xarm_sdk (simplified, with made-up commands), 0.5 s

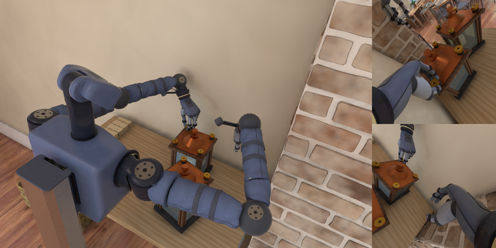R 476 -364 1204, 5 2 -100, 94 34 6, 37, tips 15 21 125, 23 72 125, 6 73 125, -10 40 66, -21 39 59. L 613 -68 1072, -3 -5 -100, 39 92 -5, 15, tips 18 -31 124, 25 -60 125, 5 -63 126, -10 -43 56, -22 -42 50. Base. Camera -450 -606 1994, 71 36 -61, 51 -86 7
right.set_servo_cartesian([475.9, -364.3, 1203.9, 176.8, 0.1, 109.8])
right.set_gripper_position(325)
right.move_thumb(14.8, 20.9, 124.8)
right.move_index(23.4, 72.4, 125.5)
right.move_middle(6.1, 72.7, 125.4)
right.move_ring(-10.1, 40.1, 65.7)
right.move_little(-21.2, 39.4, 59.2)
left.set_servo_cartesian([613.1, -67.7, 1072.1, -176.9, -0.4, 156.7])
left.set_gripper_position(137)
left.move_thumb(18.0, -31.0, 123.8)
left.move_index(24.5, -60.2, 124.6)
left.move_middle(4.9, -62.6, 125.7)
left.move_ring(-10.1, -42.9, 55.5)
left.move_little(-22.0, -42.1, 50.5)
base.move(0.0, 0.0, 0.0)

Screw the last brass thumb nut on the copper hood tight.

right.set_servo_cartesian([476.5, -365.8, 1203.2, 176.8, 0.0, 109.8])
right.move_thumb(14.6, 20.5, 124.8)
right.move_index(23.4, 72.8, 125.5)
right.move_middle(6.3, 73.1, 125.5)
right.move_ring(-10.2, 40.0, 65.7)
right.move_little(-20.9, 39.4, 59.2)
left.set_servo_cartesian([613.5, -70.0, 1071.9, -177.0, -0.3, 156.2])
left.set_gripper_position(198)
left.move_thumb(17.5, -26.4, 123.9)
left.move_index(24.7, -64.6, 124.6)
left.move_middle(4.8, -66.3, 125.6)
left.move_ring(-10.2, -43.0, 55.5)
left.move_little(-21.4, -41.7, 50.8)
base.move(0.1, 0.0, 0.0)
